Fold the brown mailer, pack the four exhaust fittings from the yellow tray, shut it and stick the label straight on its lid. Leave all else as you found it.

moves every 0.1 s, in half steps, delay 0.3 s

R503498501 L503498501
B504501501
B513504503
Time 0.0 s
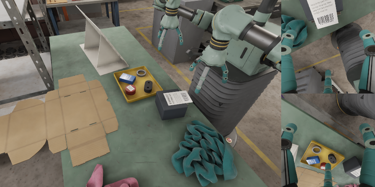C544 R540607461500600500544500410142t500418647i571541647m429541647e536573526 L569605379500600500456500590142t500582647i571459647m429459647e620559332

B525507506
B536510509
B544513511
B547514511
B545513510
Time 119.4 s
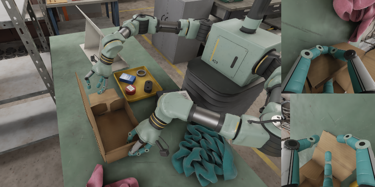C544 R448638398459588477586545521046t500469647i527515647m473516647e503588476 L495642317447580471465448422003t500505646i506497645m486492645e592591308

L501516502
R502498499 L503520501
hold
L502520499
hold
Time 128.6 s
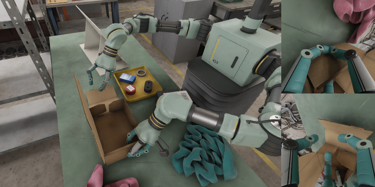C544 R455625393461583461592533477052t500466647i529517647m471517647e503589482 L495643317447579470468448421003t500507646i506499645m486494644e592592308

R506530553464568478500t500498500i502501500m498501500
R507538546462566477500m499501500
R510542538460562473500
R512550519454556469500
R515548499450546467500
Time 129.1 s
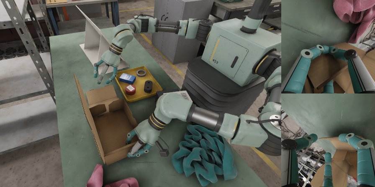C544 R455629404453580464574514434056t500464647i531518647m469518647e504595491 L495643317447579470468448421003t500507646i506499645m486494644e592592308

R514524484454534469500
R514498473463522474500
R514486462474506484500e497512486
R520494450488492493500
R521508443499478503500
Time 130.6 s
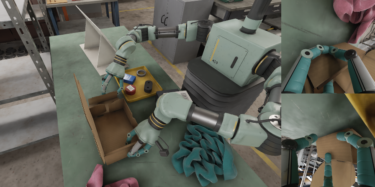C544 R464637389462576447570487430048t500467646i529509645m471516646e504605486 L495643317447579469468448421003t500507646i506499645m486494644e591592308

R530470456531460536500i519515509
R530476456534460537500i523518509
R529480454536460536500t500495501i517515504m492505502
R525484456539460534500t500497500i512511502
R523486457541462533500t500496500i510509500m496503500
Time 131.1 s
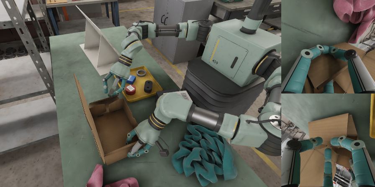C544 R470630380458576451586516451038t500471646i524511646m477513646e503596477 L495643317447579469468448421003t500507646i506499645m486494644e592592308

R523490457543462532500i506506500
R522494463542466531500i502503499
R514496475530476521500i499500499
Ri494495499
Ri493493499
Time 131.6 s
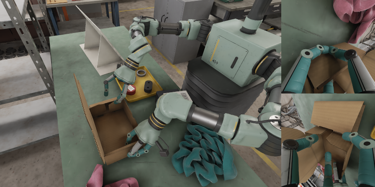C544 R475628371452578460587547486061t500466647i539524648m470517647e504585464 L495643317447579470468448421003t500507646i506499645m486494644e591592308

R500498500i493494500
Ri496496500
hold
Lt500481488i478511483m523511486
L500514504t500492495i490505494m510505495
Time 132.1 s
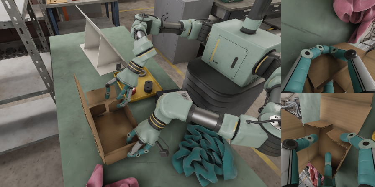C544 R476627369449578464584554498056t500465647i533519647m470518647e505583461 L495643317447579470468448421003t500507646i506499645m486494644e591592308

L500512504t500501500i501500500m500500501
L499508503t500501500i501499500m499499500
L498502501t500499500i500499500m500499500
L498488501t500500499i500499499m500499499
L501478502t500501499i501499499m499499499
L504454503t500513499i510493500m490493500
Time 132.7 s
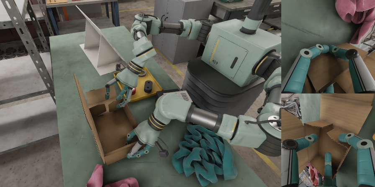C544 R476628369449578464584553497054t500465647i531517647m470518647e505583460 L495644317448580470467448421008t500510647i508498645m484493645e591593308

L505426502t500506500i505496501m494495501
L505398502t500512501i511492502m489492502
R502496504t500498500i501501500m498501500 L504386504t500505500i506495501m496497501
R492474520488512490500t500495500i504503500m496502500 L480414523500504496500t500508501i507494501m497498501
R480446541476528478500 L449458545497514490500t500504500m501501500
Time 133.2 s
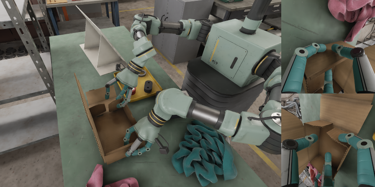C544 R476627369449578464584554497054t500465647i531517647m470518647e505582461 L495637317448580470467448421024t500518646i514494646m477487645e591589308

R464430567464544469500 L435504554496528479500i503498500m503502500
R455436585460552464500 L440528550494542470500m504502500
R448454597460554464500 L457540535493552463500
R448468602461556466500 L471542523491558460500
R448490602462556468500e501532591 L480544519491560460500
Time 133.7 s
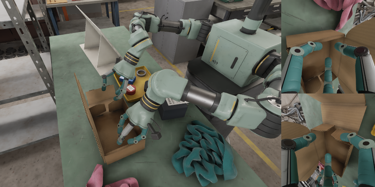C544 R471619377453579461588539473063t500460647i534520647m466520647e504582470 L487626324452584475453451427037t500526647i522488646m475486646e582580318

R450512598461554466500 L482544518491560460500
R456548587461548466500 L487552515494546470500
R463582570461542466500 L494560510
R482602536465528470500 L502560504
R500604500471514477500 L506550499
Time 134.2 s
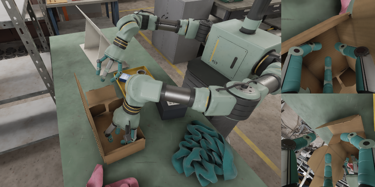C544 R462617395456579457577508437064t500460647i535520647m466520647e504587485 L482635328468594485419465453036t500526647i523487646m477487646e573582329

R514590471476504483500 L505538497
R520576459478500487500 L507534496500500500500
R520554454481500489500 L505534497
R518534455487500491500t500501500i499499500 L503534496i500496502m500497502
R519508457490498494500 Lm500495503
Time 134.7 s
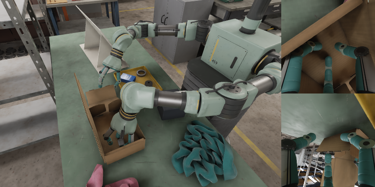C544 R460637398464575444565478428064t500460647i535520647m466520647e506607495 L481644329471595487414468460034t500526647i522490645m477490645e569587334

R520492459494498496500m501499500 Li501494503m500494503
R514490466495498498500i500505501 Li501493503m499493504
Ri501510501 Li501492504m499492504
Ri500514501m502497499 Lm498490505
R505496487497502499500i499517502 Lm497489505
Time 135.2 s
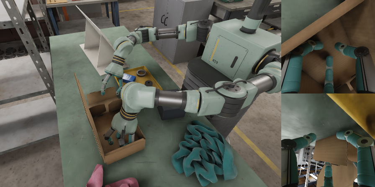C544 R463640392468572439565470430061t500461647i535507645m465521647e506612492 L481645329472595486414468460033t500526647i524493645m479492644e568588334

Ri499519502 Li500490504
Ri499521502 Li500489504m496488504
Ri499522503 Lm494487504
R505492487i499524503 Li500488503m494486504
R505484487i499525503m500497500 Li500487503m494485504
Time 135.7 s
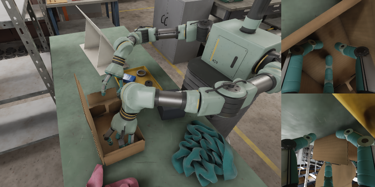C544 R463640391468572438565469431061t500461647i536507645m467520647e506612491 L481644329471595486414468460032t500526647i524492646m480491645e568588334

R505474482i499526502 Li500486503m493485504
R506470481i499525501m499496500 Lm492484505
R505468479i499524501 Li499485503m490485505
R506470477i498525500 Li499484503m489484505
R506476477i498525500 Li499484503m488484505
Ri498526500 Li499483503m487483505
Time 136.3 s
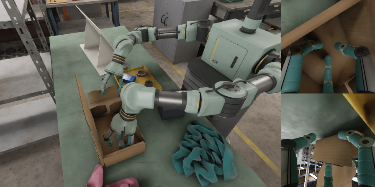C544 R463637391468572438565470431062t500461647i536513646m467520647e505609490 L481644328471595485414468460032t500526647i524491646m482489645e568588334

Ri498526500 Li499482503m486483505
Ri499524499m501495499 Li498481503m485483505
Ri500520499 Lm485483505
Ri503514500m503496499 Li499480503m485483505
R504500494i502507500 Li499480503m485483505
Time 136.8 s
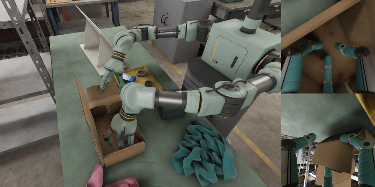C544 R464632389469572438565469431064t500461647i531526646m464520647e505608489 L481644328471595485414467460033t500526647i523491646m481489645e568588334

Ri501502500 Li500479503m484483505
Ri500499500m503499500
R505496493504500503500i500497500m504499500 Li500478502m484483505
R512490479509496509500i499496500m504500500 Li501478502m483483505
R520478468517492516500i498496500
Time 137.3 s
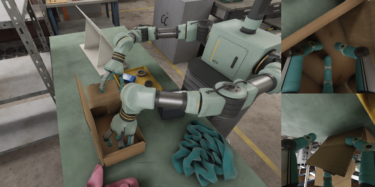C544 R464633388468571438565468431068t500461647i533536647m465517646e505608489 L481644328471595485414467460033t500526647i522489646m479487646e569588334

R524462463524488522500i498496500m502500500 Li501478502m482483506
R522444473530488525500i498497500m501501500 Li502478502
R516422496532492524500i498497499m500501500 Li502478502m481483506
R506412521529498519500i497499499m498501500
R494416550522510509500i497499499e503416510 Li504479502m480483505
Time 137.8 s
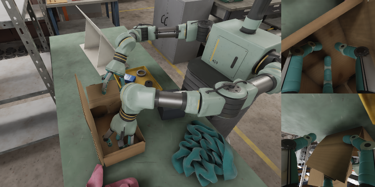C544 R466631385465573442569478431063t500461647i533527647m468518646e504605485 L481644328471595485414467461033t500526647i521488646m480487646e569588334

R481438570513520500500i498499500e506434530
R467468590504526494500i499498500e507466550 Li505480503m480483505
R464496589497526490500i501497500 Li506481503m479483505
R472508565496518493500i503497500 Li507482503
R486508534 Lm478482505
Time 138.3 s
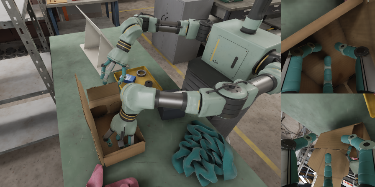C544 R466616390456578456570499429061t500461647i531524646m467519646e504588483 L481644327471595486414467461034t500526647i520485646m479487646e568587334

R495502509499504498500 Li508482504
Li508483504
Li509483504m477482505
Rt500502499i499499500m501500500 Li510483504
R498518505494502496500t500503499i497498500m503499500 Lm476482505
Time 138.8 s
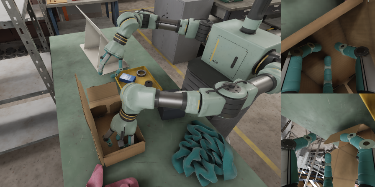C544 R461616402455580460561495421062t500461647i533520646m467519646e505588491 L481644328471595486414468460034t500526647i520485646m479487646e569588334

R495546512486504494500t500501500i500499500m501500500 Li511484505
R494572519477506489500t500502500i498498500m502499500 Li512484505m475482505
R494584519471506487500t500510498i488493497m512493497
R497576508474504488500t500503500i497498500m502498500 Li513485505
R504562494480502492500t500506499i492495498m508495498 Li513485505m475481505
